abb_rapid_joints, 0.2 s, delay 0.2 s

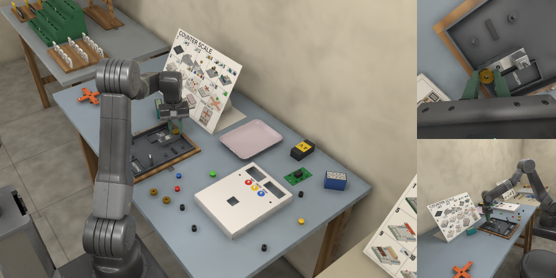R joints -45 42 73 0 64 162, 500 347 48, 0 0 -100, -89 45 0, 24. Torso joints 382. Base. Camera -113 -708 1050, 45 61 -65, 80 -60 -1
MoveAbsJ [-44.9,42.4,73.3,0.0,64.3,161.6], vmax, fine, tool0;
g_MoveTo 24.4;
Set_torso [382.4];
Set_base [0.0,0.0,0.0];

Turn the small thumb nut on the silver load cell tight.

MoveAbsJ [-44.9,42.5,73.2,0.1,64.5,162.5], vmax, fine, tool0;
g_MoveTo 35.4;
Set_base [-0.1,0.2,0.0];
